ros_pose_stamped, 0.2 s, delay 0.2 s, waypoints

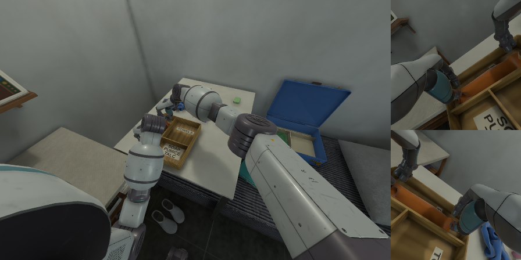R 689 451 83, 0 5 -100, -6 100 5, 19, tips 22 37 154, 30 73 154, 6 81 155. L 487 455 84, 0 5 -100, -10 -99 -5, 10, tips 22 -44 153, 30 -71 154, 6 -77 154. Base. Head 22 49. Camera 173 30 689, 61 25 -75, 37 -93 0
right_pose: {position: {x: 0.6891, y: 0.4506, z: 0.0833}, orientation: {x: -0.029, y: 0.999, z: 0.025, w: 0.003}}
right_gripper: {position: 0.0194}
right_thumb: {thumb_x: 0.0216, thumb_y: 0.0373, thumb_z: 0.1535}
right_index: {index_x: 0.0297, index_y: 0.0734, index_z: 0.1544}
right_middle: {middle_x: 0.0056, middle_y: 0.0807, middle_z: 0.1555}
left_pose: {position: {x: 0.4872, y: 0.4548, z: 0.0838}, orientation: {x: -0.999, y: 0.048, z: 0.000, w: 0.026}}
left_gripper: {position: 0.0098}
left_thumb: {thumb_x: 0.0222, thumb_y: -0.0437, thumb_z: 0.1525}
left_index: {index_x: 0.0296, index_y: -0.0713, index_z: 0.1537}
left_middle: {middle_x: 0.0060, middle_y: -0.0766, middle_z: 0.1542}
base: {forward: 0.0000, left: 0.0000, turn_left: 0.000}
head: {pan: 0.383, tilt: 0.849}

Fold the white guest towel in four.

right_pose: {position: {x: 0.6876, y: 0.4436, z: 0.1213}, orientation: {x: -0.043, y: 0.999, z: 0.025, w: 0.003}}
right_gripper: {position: 0.0082}
right_thumb: {thumb_x: 0.0222, thumb_y: 0.0478, thumb_z: 0.1513}
right_index: {index_x: 0.0298, index_y: 0.0693, index_z: 0.1538}
right_middle: {middle_x: 0.0062, middle_y: 0.0740, middle_z: 0.1535}
left_pose: {position: {x: 0.4857, y: 0.4477, z: 0.1218}, orientation: {x: -0.998, y: 0.059, z: 0.002, w: 0.025}}
left_gripper: {position: 0.0144}
left_thumb: {thumb_x: 0.0212, thumb_y: -0.0407, thumb_z: 0.1535}
left_index: {index_x: 0.0296, index_y: -0.0748, index_z: 0.1545}
left_middle: {middle_x: 0.0060, middle_y: -0.0746, middle_z: 0.1542}
base: {forward: -0.0008, left: 0.0000, turn_left: 0.000}
head: {pan: 0.398, tilt: 0.835}
